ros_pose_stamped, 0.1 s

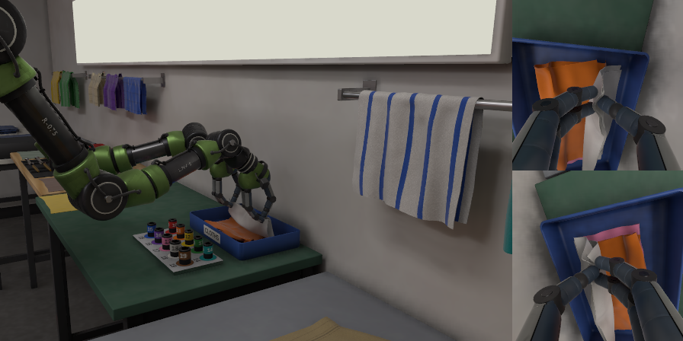R 711 -158 87, 18 -2 -98, -98 11 -19, 0, tips 0 -7 145, 12 5 147, -12 1 146. L 719 25 82, 20 0 -98, 98 0 20, 0, tips 0 8 143, 12 -8 145, -12 -8 145. Base. Camera 23 -1210 487, 53 82 -21, 84 -54 0
right_pose: {position: {x: 0.7109, y: -0.1583, z: 0.0870}, orientation: {x: -0.663, y: 0.743, z: -0.070, w: 0.061}}
right_gripper: {position: 0.0000}
right_thumb: {thumb_x: 0.0000, thumb_y: -0.0066, thumb_z: 0.1448}
right_index: {index_x: 0.0115, index_y: 0.0052, index_z: 0.1468}
right_middle: {middle_x: -0.0115, middle_y: 0.0015, middle_z: 0.1459}
left_pose: {position: {x: 0.7187, y: 0.0255, z: 0.0819}, orientation: {x: 0.702, y: 0.705, z: 0.069, w: 0.071}}
left_gripper: {position: 0.0000}
left_thumb: {thumb_x: 0.0000, thumb_y: 0.0080, thumb_z: 0.1432}
left_index: {index_x: 0.0115, index_y: -0.0084, index_z: 0.1454}
left_middle: {middle_x: -0.0115, middle_y: -0.0081, middle_z: 0.1454}
base: {forward: 0.0000, left: 0.0000, turn_left: 0.000}

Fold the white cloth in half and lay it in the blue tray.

right_pose: {position: {x: 0.7049, y: -0.1583, z: 0.0792}, orientation: {x: -0.663, y: 0.743, z: -0.071, w: 0.061}}
right_thumb: {thumb_x: 0.0000, thumb_y: 0.0059, thumb_z: 0.1387}
right_index: {index_x: 0.0115, index_y: -0.0057, index_z: 0.1415}
right_middle: {middle_x: -0.0115, middle_y: -0.0071, middle_z: 0.1413}
left_pose: {position: {x: 0.7127, y: 0.0253, z: 0.0740}, orientation: {x: 0.703, y: 0.705, z: 0.067, w: 0.066}}
left_gripper: {position: 0.0001}
left_thumb: {thumb_x: 0.0000, thumb_y: 0.0012, thumb_z: 0.1398}
left_index: {index_x: 0.0115, index_y: -0.0019, index_z: 0.1429}
left_middle: {middle_x: -0.0115, middle_y: -0.0017, middle_z: 0.1430}
base: {forward: 0.0000, left: 0.0002, turn_left: 0.000}
